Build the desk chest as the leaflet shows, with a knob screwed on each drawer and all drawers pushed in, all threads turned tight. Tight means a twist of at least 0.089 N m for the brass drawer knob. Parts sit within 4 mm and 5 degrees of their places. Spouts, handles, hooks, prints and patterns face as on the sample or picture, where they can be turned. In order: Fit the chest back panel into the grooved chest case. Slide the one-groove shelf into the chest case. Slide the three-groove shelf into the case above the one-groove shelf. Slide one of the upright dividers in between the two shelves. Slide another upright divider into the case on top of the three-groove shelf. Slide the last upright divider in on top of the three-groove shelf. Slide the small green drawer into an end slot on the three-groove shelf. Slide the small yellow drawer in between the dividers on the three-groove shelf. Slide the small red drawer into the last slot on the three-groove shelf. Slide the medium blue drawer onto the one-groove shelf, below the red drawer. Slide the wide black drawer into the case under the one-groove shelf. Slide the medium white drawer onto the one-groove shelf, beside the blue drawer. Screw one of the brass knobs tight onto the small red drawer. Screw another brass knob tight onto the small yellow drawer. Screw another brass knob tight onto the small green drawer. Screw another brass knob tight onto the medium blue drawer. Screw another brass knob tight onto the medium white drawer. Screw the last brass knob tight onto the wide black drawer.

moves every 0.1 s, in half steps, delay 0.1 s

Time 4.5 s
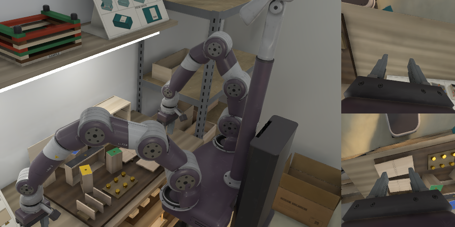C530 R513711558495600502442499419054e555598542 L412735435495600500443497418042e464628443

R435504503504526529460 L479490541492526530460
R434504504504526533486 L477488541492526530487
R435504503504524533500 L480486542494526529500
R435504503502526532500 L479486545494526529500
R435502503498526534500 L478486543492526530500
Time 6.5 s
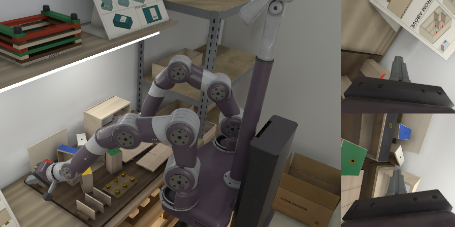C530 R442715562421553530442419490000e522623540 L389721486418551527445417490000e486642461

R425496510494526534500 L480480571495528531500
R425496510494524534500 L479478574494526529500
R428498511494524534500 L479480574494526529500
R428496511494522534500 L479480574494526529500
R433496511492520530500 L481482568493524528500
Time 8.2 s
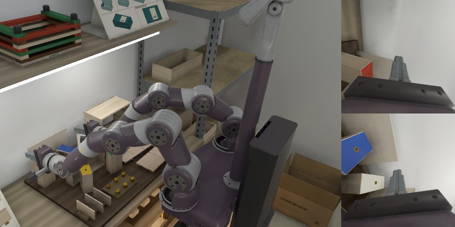C530 R413714566418521553482402511000e506650534 L380714514418521553483402511000e477655468

R490500507498500501500 L492502510
R477502513 L481506520
R464506521 L470510529
R460508523498500501500 L465510534502500499500
R464506517 L471510533
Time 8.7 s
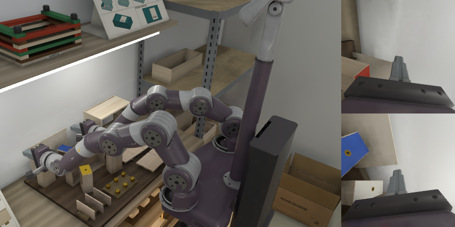C530 R407715569418521553483402512000e504654535 L374716518418521553483402511000e474658470

R472502506498500501500 L484506527
R484500499 L496500520
R490498493 L502496514
hold
hold
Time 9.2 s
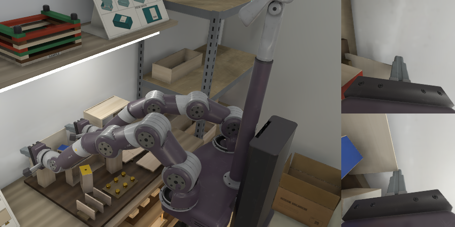C530 R401716571418521554483402513000e502660537 L370718523417521552482402510000e470663474

hold
R498480492 L509480509
R498460492 L509460509
R500430491 L513432509
R504412489 L518412510
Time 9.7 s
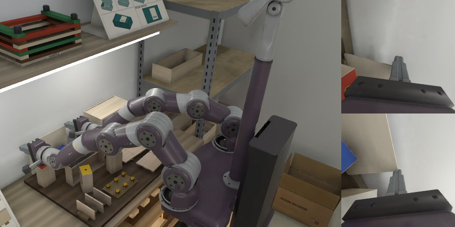C530 R401712571419522554483402513000e503658536 L370713523417521552482402510000e471660474

R507400490 L518400511
R508400494501496502500 L521402512
R511400499 L524402518501504502500
R513402505 L526402523
R518404510 L529404529501502502500
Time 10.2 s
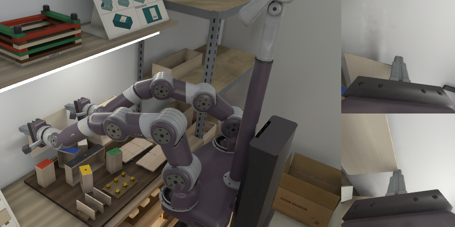C530 R404688572418520554484402512000e508640537 L373689524417520552482402510000e478644472

R521408517 L533406533
R528412527 L540412543
R535422537 L545420554
R540436550 L551436567
R547452560 L556450578
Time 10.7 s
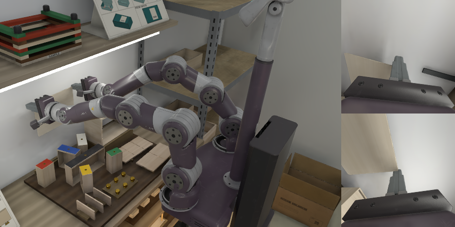C530 R411666581418520554484402512000e518624540 L381667533417520552483402510000e487632473

R550468565 L559466585
R552480569e536472534 L563478588
R552490571500496500500e532478536 L563488590
R551494573e531484539 L564494592
R551500571e526490537 L564498592e506488528
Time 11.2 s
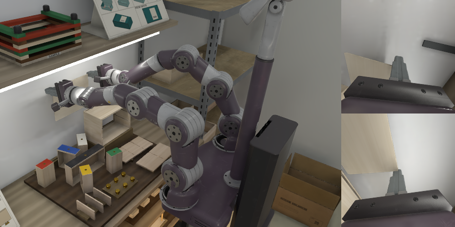C530 R424661601418520553484402512000e528615549 L394661552416520551483402510000e494628480

R551500571 L564498592
R552500569498496501500 L563498590
R551502567 L563498590500506500500
R549502568 L563498590
R545502565 L560500587
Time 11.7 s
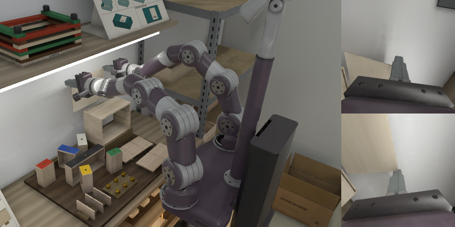C530 R438661622418520553484402512000e535613559 L407661573417520551483402510000e497625491

R537502551 L551500573
R525500530 L540500554
R510498508 L528498531
hold
hold
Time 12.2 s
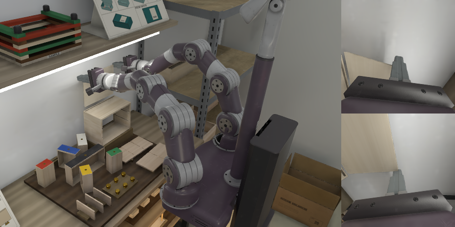C530 R446662634418520554484402512000e539614565 L416662586416520551483402510000e499626500

hold
hold
R496506486502498499500 L509510511503506501500
R499512487504498500500 L509522511504506500500
R499518487504498500500 L509528511505506497500
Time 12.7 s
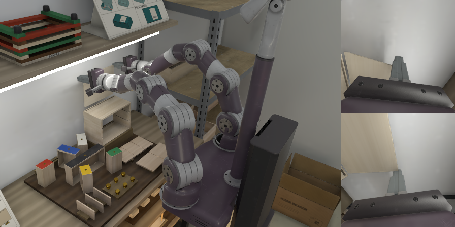C530 R446663634419520555483402512000e539614565 L416663586417519552483402509000e499626500

R498518486504498498500 L509526509504506498500
R498516486 L509520509
R495514485 L510516507
R495514485 L510514507
R495512485 L510512507
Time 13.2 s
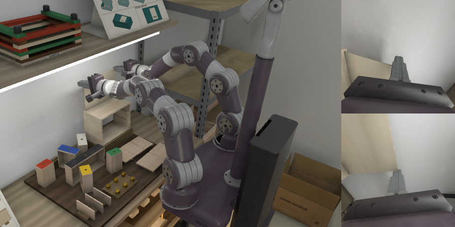C530 R447668634420520556483402510000e538616566 L415669586417519553482402507000e498630501

R495508485
R494504487
hold
hold
R495512485 L510512507
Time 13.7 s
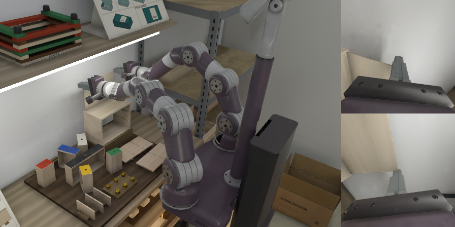C530 R447669634419520556483402510000e537617567 L415671586417519553482402507000e498631501

R495530485 L510530507
R493548485499496498500 L510548507498506496500
R494558487497496493500 L508558507497506493500
R493564485492494488500 L510564507494504487500e494530511
R495564485489494485500 L510566507491504484500
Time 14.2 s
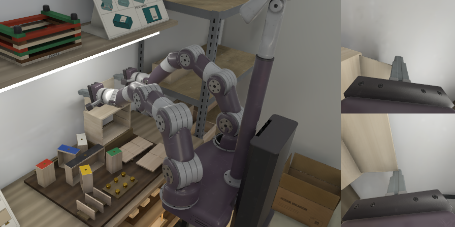C530 R447680634420523556480403511000e535621568 L415682586418522553479403509000e497635503

R495564485488496484500 L512564508490504483500
R493562485490496483500 L512560508490504483500
R492560484491496484500 L512560508491504484500
R492552484491496486500 L510550508491504486500
R492538484494496492500 L510536508495504489500
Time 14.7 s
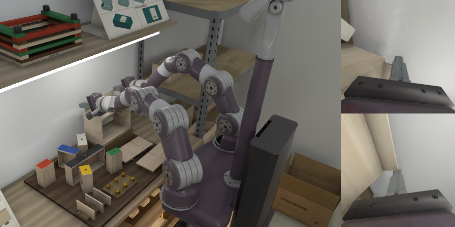C530 R447696634424539553467408520000e531627571 L415698586422538550466408517000e494640506

R495524485496494495500 L510522508
R496512486 L510510507
R497502488 L508502503
R498500492 L507498501
R499498494 L504498498
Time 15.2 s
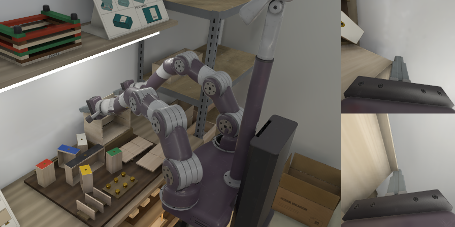C530 R447701634425542551464409522000e530630572 L416703586424541550463409519000e493642507

R501496497 L500496496
R503494503 L498494492
L498494492500502500500
hold
hold
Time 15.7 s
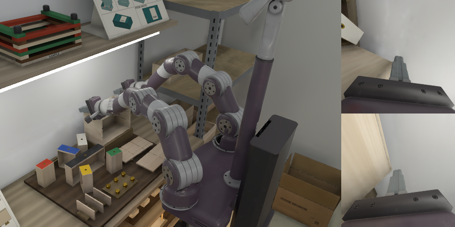C530 R447700635424542550463409522000e531629573 L415702585425542551463409520000e493641506

hold
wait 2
R500496496 L499498494
R501496493
hold
L503496497
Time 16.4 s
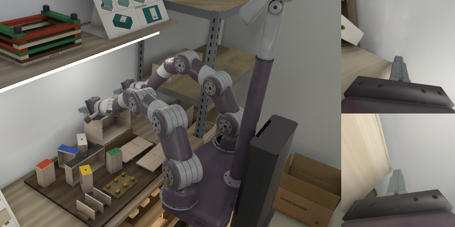C530 R447700634424542550463409522000e531629573 L415702585425542551463409520000e493641506

hold
L503496497
R511490491 L511490491
R523478483 L523480483
R540464468501500502500 L536468468504498498500
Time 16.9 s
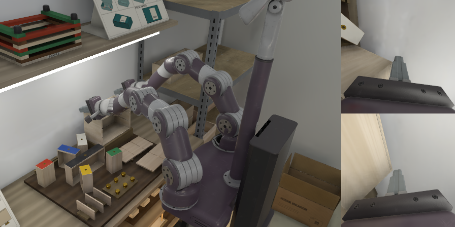C530 R448700633424543550463410522000e531628572 L416701584425542551463409520000e493640505

R551456452e531444472 L542462457508496498500e514478483
R555460428504496505500e520464482 L531468444518490496500e529478453
R554472407509492509540e530454460 L516482435530486493530
R552496397507490510540e525476458 L508494432535484490500
R546516395506490508540 L509498434534484489500
